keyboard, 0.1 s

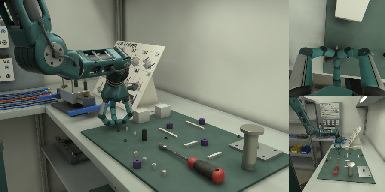R -98 345 913, 0 100 0, 27 0 -96, 9, tips 0 -16 136, 8 5 135, -12 7 136. Base. Camera 361, 0 26 97, 100 0 0

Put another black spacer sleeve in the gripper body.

> x9
